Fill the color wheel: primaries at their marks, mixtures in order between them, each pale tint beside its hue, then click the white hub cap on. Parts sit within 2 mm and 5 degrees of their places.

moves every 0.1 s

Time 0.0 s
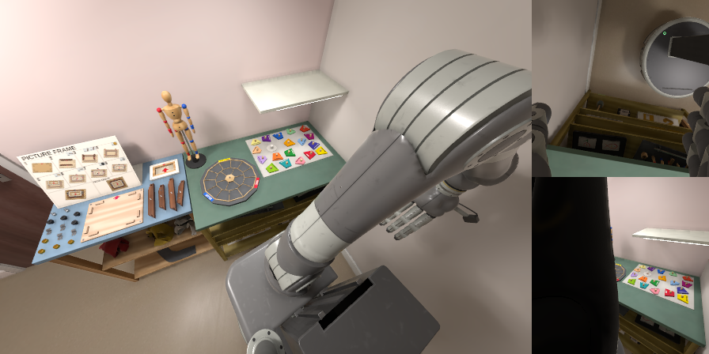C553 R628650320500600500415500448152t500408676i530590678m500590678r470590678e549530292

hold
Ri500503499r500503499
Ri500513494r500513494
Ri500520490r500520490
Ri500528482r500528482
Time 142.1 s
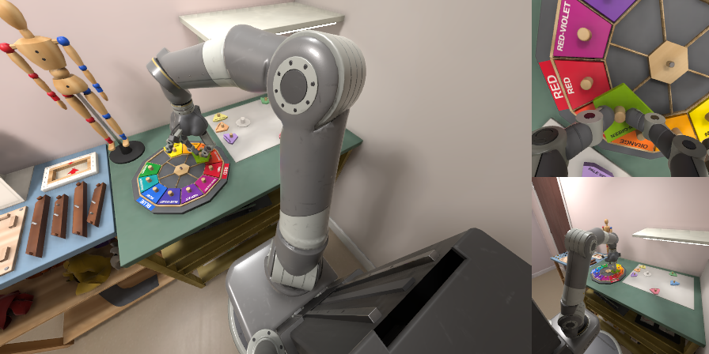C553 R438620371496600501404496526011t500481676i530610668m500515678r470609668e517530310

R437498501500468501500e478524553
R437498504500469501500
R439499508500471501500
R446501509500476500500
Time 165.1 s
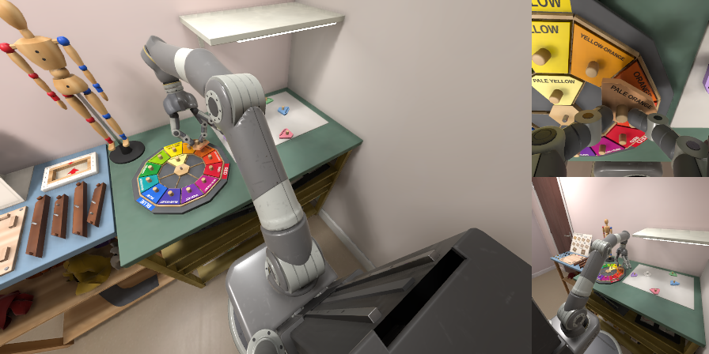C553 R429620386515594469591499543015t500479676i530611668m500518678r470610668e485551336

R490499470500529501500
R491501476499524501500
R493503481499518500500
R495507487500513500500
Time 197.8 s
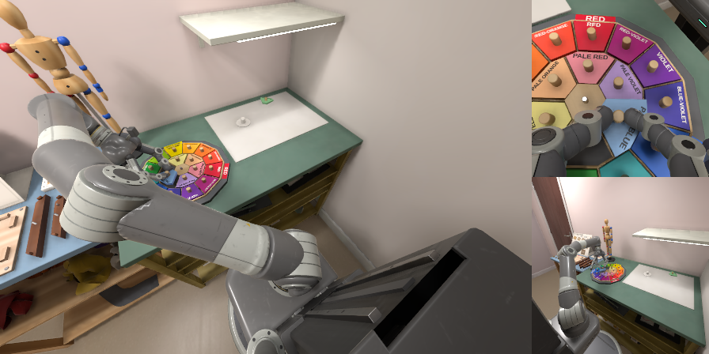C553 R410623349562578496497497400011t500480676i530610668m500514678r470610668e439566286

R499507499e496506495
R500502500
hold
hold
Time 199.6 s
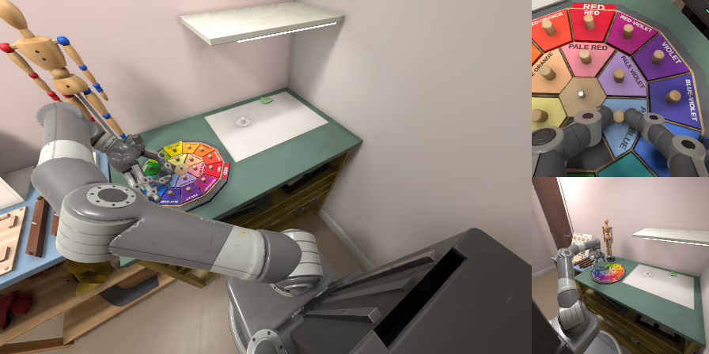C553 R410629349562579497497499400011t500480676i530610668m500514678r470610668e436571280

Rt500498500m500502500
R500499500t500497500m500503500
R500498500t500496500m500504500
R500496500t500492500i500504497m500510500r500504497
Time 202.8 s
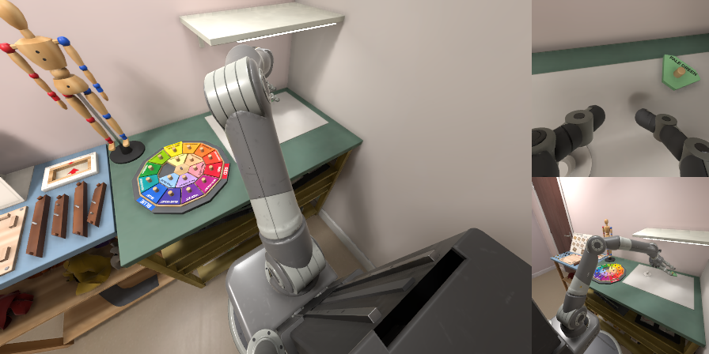C553 R485620466481581556593496537034t500470676i530623658m500527678r470624657e489544328

R527501542500479500500e517533551
R524501539500481501500e521536549
R522501535501483501500e529536545
R520502531501485501500e535536539
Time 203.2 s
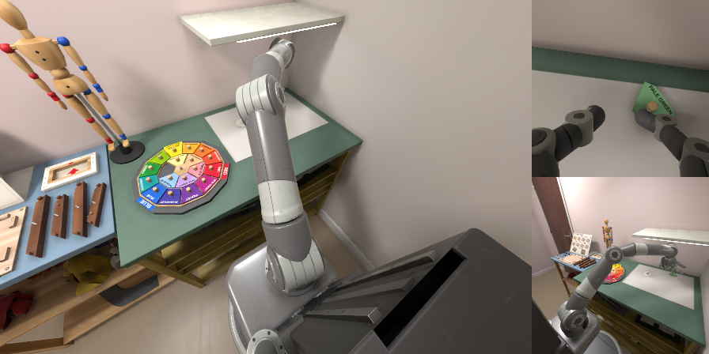C553 R495621482467581548579496561034t500470676i530623658m500527678r470624657e498559349

R517503526501488501500e536535534
R514504522500490501500
R511505517500492501500
R509508514501493501500
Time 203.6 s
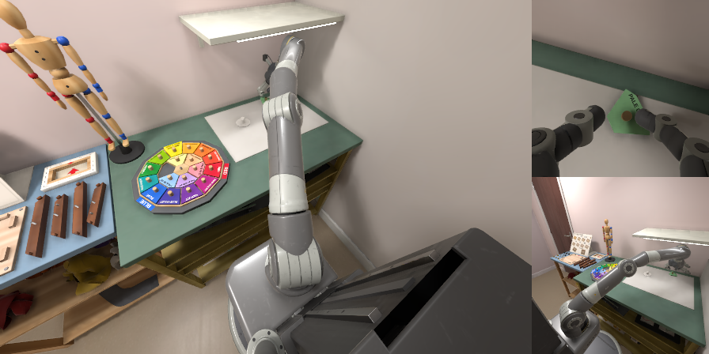C553 R500623491460581542569497572034t500470676i530623658m500527678r470624657e513576363

R506508509
R503509504
R499506501500499500500
R499502500500499500500
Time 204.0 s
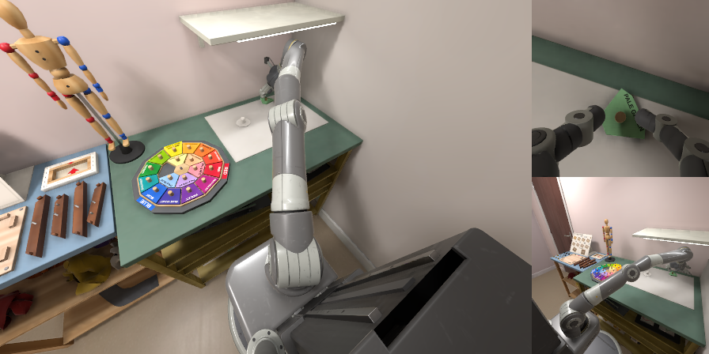C553 R501626493458581541567497574034t500470676i530623658m500527678r470624657e517583367

hold
hold
R500504501t500502500m500497500
R500510501t500504500m500495500
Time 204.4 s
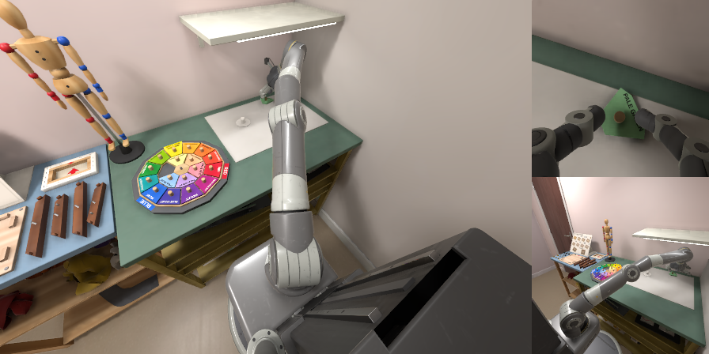C553 R501627493458581542567497574032t500471676i530623658m500526678r470624657e517583367

R500511501500501500500m500495500
R500508500t500504500m500495500
R500506500t500504500m500495500
R500504500t500504500m500495500
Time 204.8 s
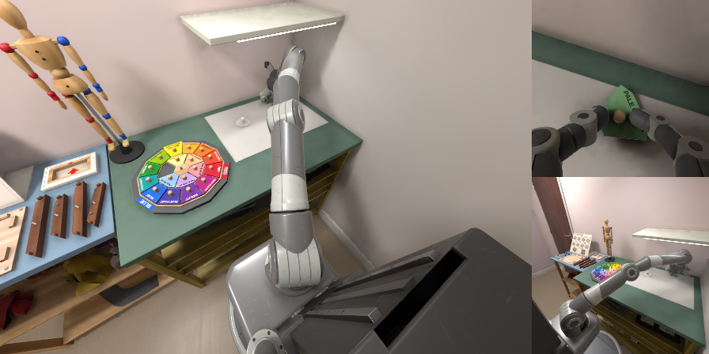C553 R501630493459581542568497573023t500475676i530623658m500521678r470624657e516583367

R500502500t500504500m500495500
R500501500t500504500m500495500
R500502500t500504500m500495500
R500503500t500504500m500495500
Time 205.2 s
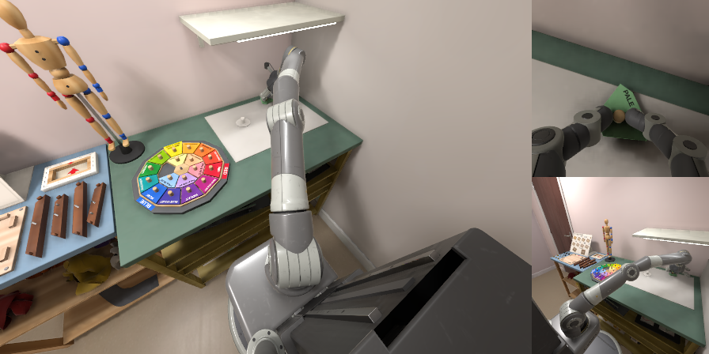C553 R501631493459581542568497573013t500480676i530623658m500516679r470624657e516583367

Rt500504501m500499500
Rt500499500m500498499
Rt500502499i500499500m500493497r500497503
Ri500497503r500495505
R500501500t500503499i500496504r500493506
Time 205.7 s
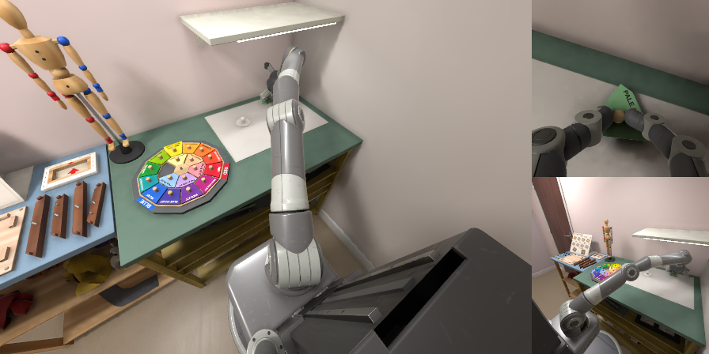C553 R501631493459581542568497573011t500480676i530620662m500515678r470622660e516583367

R500495500i500497502r500492506
R500489499i500497502r500495504
R499484494500498500500r500495504
R497481487500496500500r500495503
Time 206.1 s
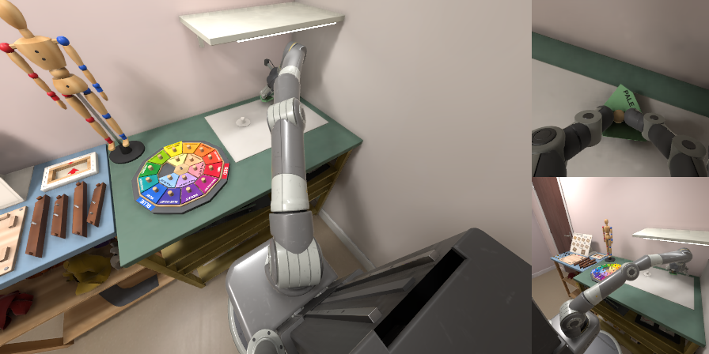C553 R501628492458581541567497574011t500480676i530613667m500514678r470615665e516581366

R494484476500493500500r500497502
R491488466500490500500
R488492456500487500500r500499501
R485495449499484500500
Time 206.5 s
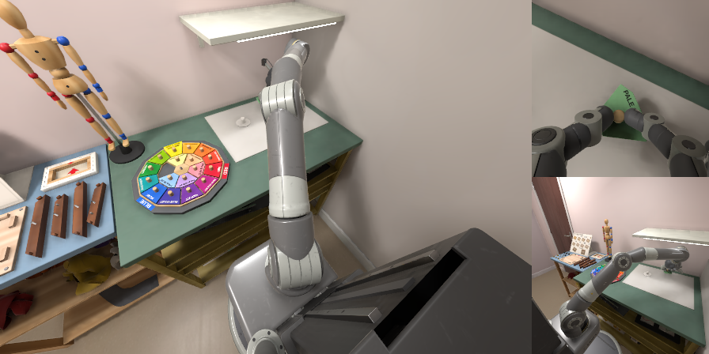C553 R497622475451580534553496585011t500480676i530612668m500514678r470612667e512564356

R481497444499482499500
R479499441499481499500
R476499439499480500500
R475499441498479500500e495476473
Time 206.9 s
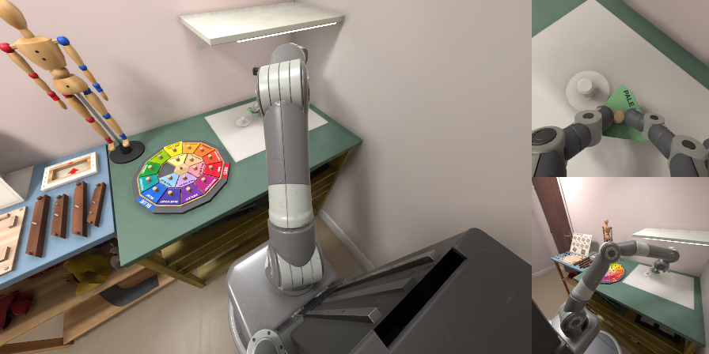C553 R488621452444580522531495595011t500480676i530612668m500514678r470610668e510548341

R474499444498479499500e495481476
R471499446499479499500
R470498447499479500500
R468498449498480500500
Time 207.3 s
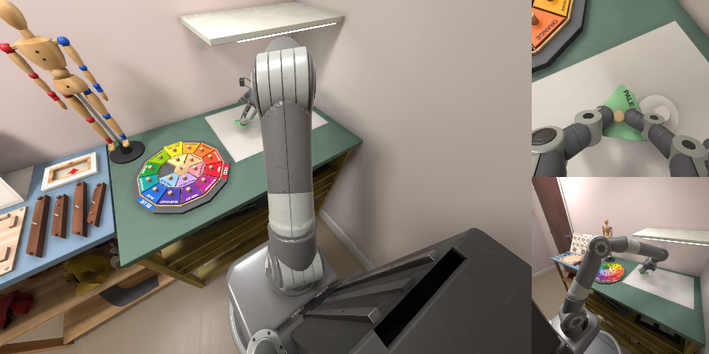C553 R474621424441580502496495600011t500480676i530612668m500514678r470610668e508539329

R466499452498480499500
R464499453499479500500
R463499456499479500500
R462498457499480500500
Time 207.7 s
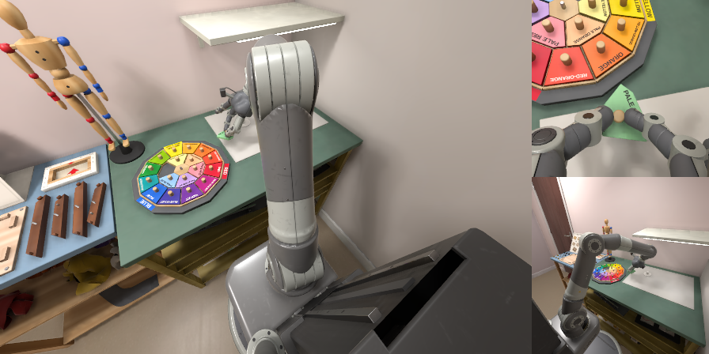C553 R460620405443581485470496595011t500480676i530612668m500514678r470610668e507535321

R459499459499480500500
R458498461499480500500
R456499463500480500500
R455499464500480500500i500504497m500495499
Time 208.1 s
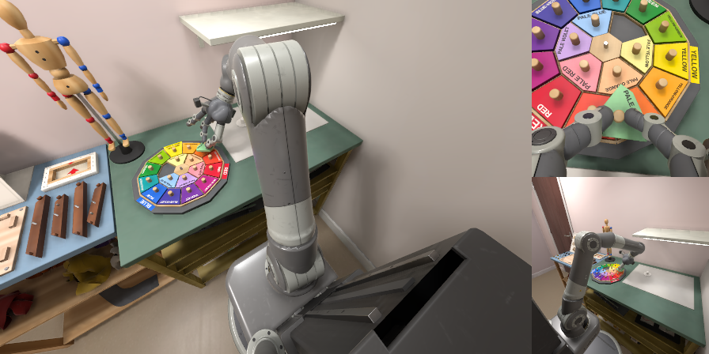C553 R439620384451581467439495579011t500480676i530612668m500514678r470610668e502534317

R453498466499480500500
R452499468499481500500
R452499471500482500500
R455499474500483500500e475511507
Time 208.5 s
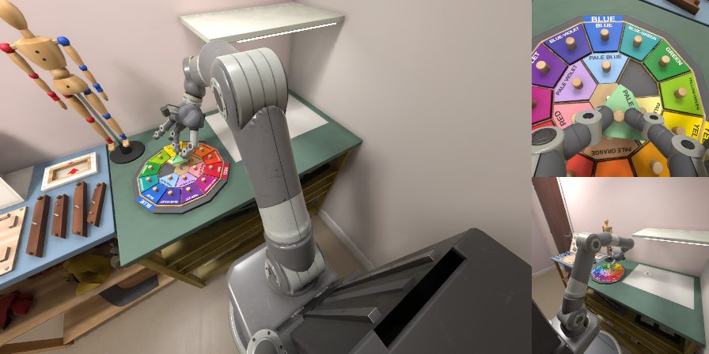C553 R418619370463581454419496558011t500480676i530613667m500514679r470610668e494537320

R463502480500486500500
R470504485500489501500
R479507490500493501500
R486510493500495501500
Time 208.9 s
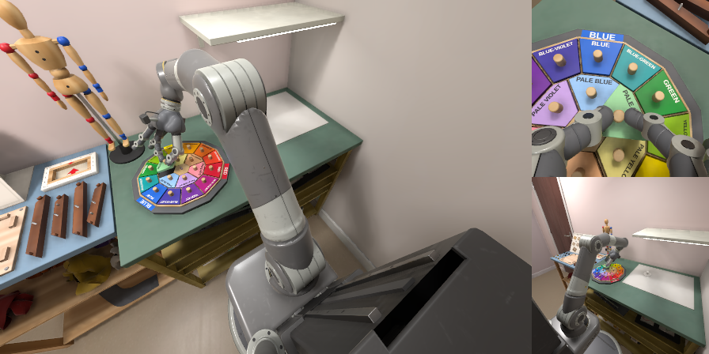C553 R406622364471581449411496545011t500480676i530613667m500514679r470610668e486542323

R492512496
R497512499500499500500
R499507500
R500502500
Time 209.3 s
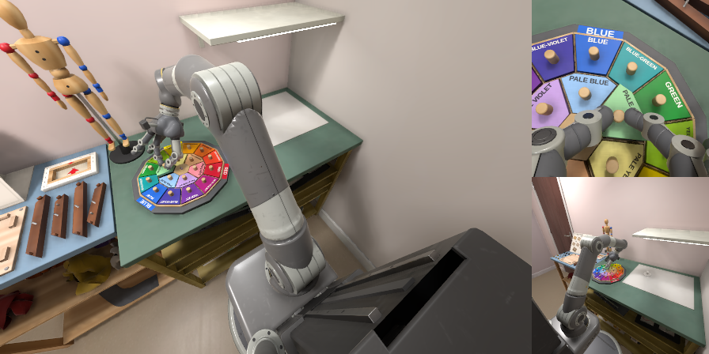C553 R405626363472581448410496543011t500480676i530613667m500514679r470610668e484543324

hold
hold
R500502501500501500500
R500504501
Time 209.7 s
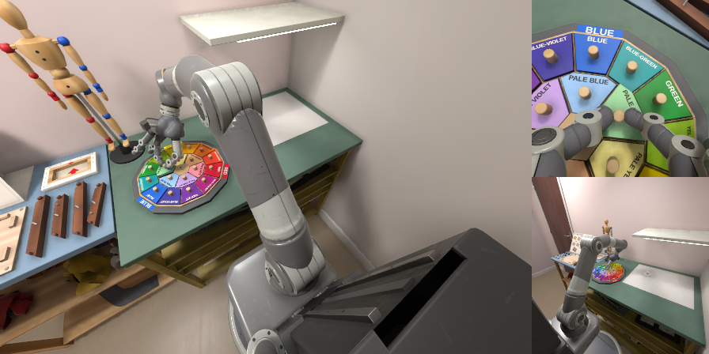C553 R405627363471581449410496544011t500480676i530613667m500514679r470610668e484543324

R501504500
R502502500
R501502500
R500504500
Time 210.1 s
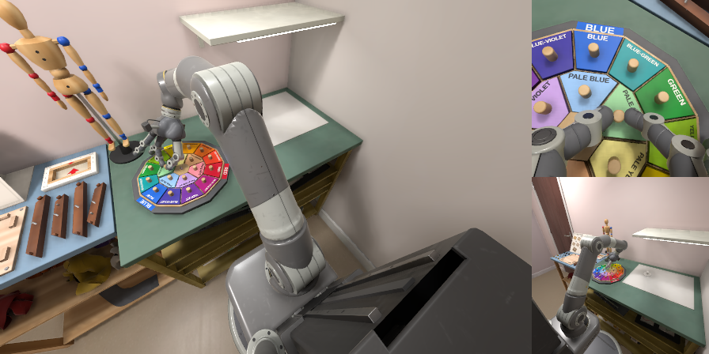C553 R405628363471581449410496544011t500480676i530613667m500514679r470610668e484543324

R500504500
R500503500
R500502500
hold
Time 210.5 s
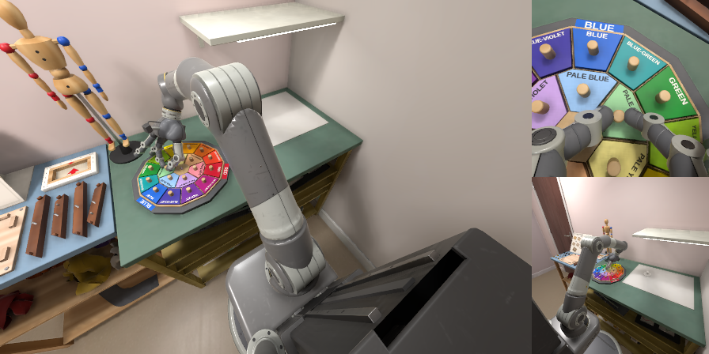C553 R405629363471581449410496544011t500480676i530613667m500514679r470610668e484544324

hold
R500501500t500502499i500502498m500498499
Rt500499500i500501500m500499500
Rt500498500m500502500
R500500500t500497500i500501499m500503500
R500498500t500495500m500504500
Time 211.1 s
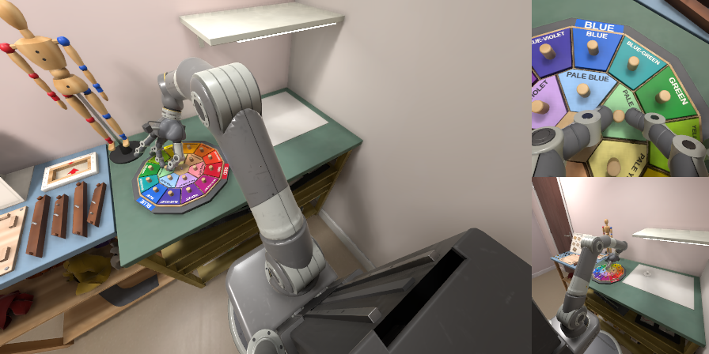C553 R405629363471581449410496544014t500479676i530612667m500516679r470610668e484544325

R500496500t500491500i500503498m500510499r500504497
R500492500t500484500i500508494m500517499r500509493
R501489500500501500500t500488500i500509493r500511492
R506486501500503500500t500493500i500508493r500509492
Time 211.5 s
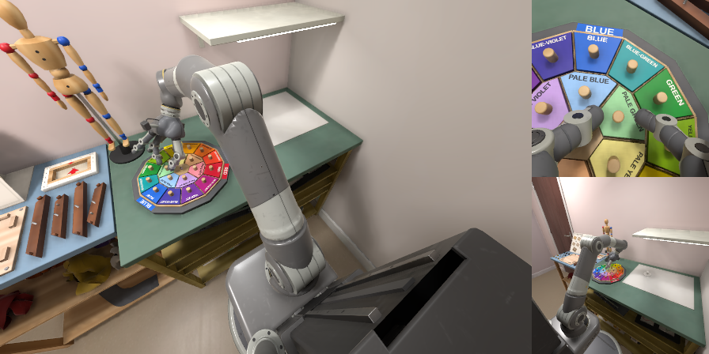C553 R405627363471581449410496544035t500469676i530617663m500527678r470616664e484543324

R513483502500506501500i500505495r500506495
R523485504500512501500m500501500r500504497
R533489507500517500500i500505496
R542494510500522500500i500503497
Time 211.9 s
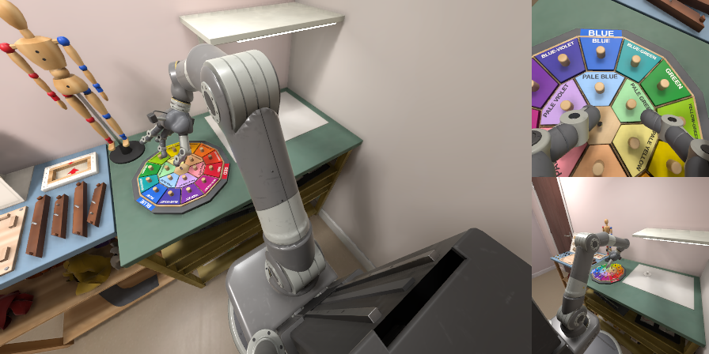C553 R413620365464581453418495556046t500465676i530619662m500534678r470625657e493536317

R548498515500526500500
R551500519500530500500i500505496r500501499
R551501524500532500500i500505496r500502498
R549502528500533500500
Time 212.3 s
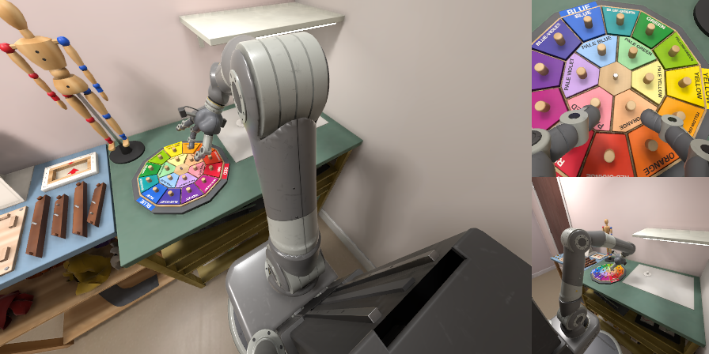C553 R436620374445580476454495589046t500465676i530621660m500534678r470623659e506529304

R545502532500532499500i500504497
R541502536500532499500
R537502540500533499500r500503497
R533502544501533500500
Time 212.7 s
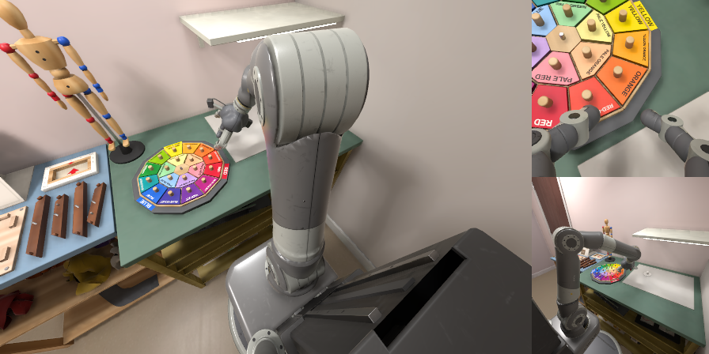C553 R453621389441581501497496600046t500465676i530624658m500534678r470623659e512526298

R529502548501533500500
R525502553501533499500
R521502557501533499500
R516502557501531499500
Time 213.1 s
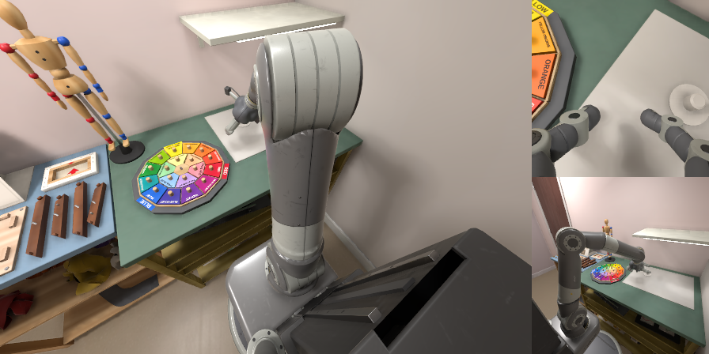C553 R467622415451581533552496586046t500465676i530624658m500534678r470622659e511527301

R511502555501528499500
R506503547501523499500
R503504538502518499500
R502505528502513499500
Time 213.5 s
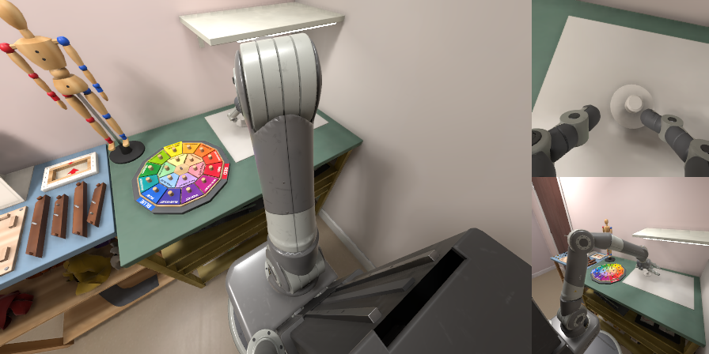C553 R472623436467581548579496561046t500465676i530624658m500534678r470622659e504531311

R499508519501508500500
R498510511501504500500
R499509505
R499505501
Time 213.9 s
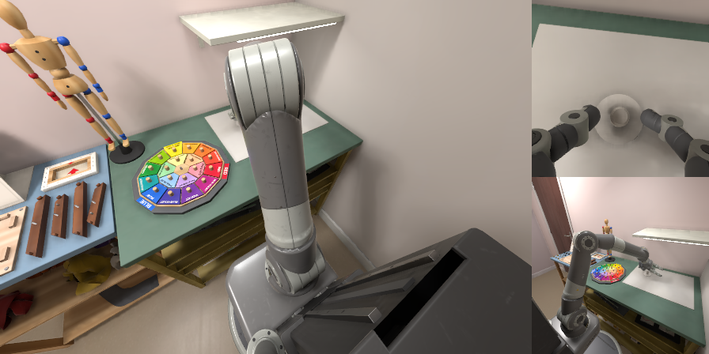C553 R472627442471581551583495555046t500465676i530624658m500534678r470622659e500533315

hold
hold
hold
R500500500500501500500
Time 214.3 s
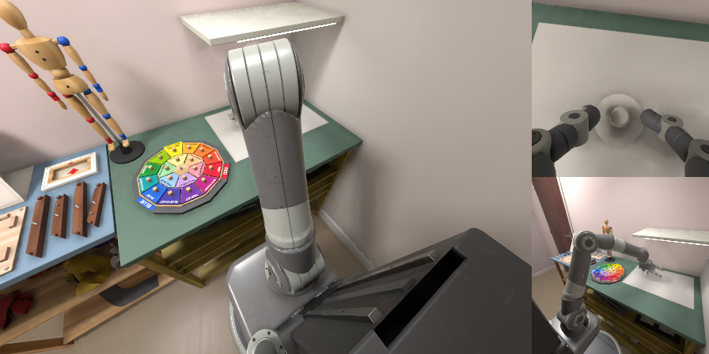C553 R472627442471581551583495555046t500465676i530624658m500534678r470622659e500533315

Rt500504500m500496500r500502498
R500504500t500505500m500495500e495502501
R501509501e495503503
R500511501t500505500m500495500r500503497e498502505
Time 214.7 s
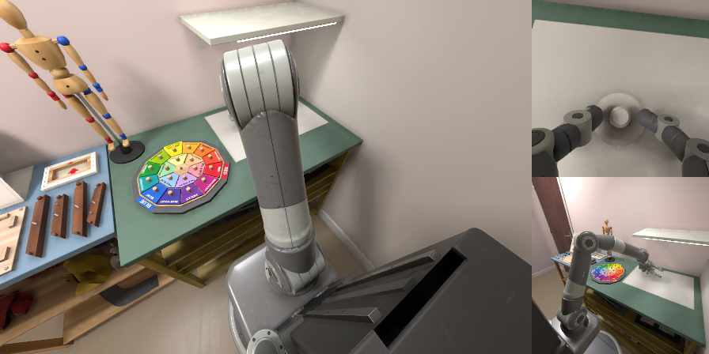C553 R472630442471581552584495554037t500469676i530624658m500529678r470621660e499534316

R500509501t500505500m500496500
R500506500m500496500
R501504500t500504500m500496500
R501502500t500504500m500496500
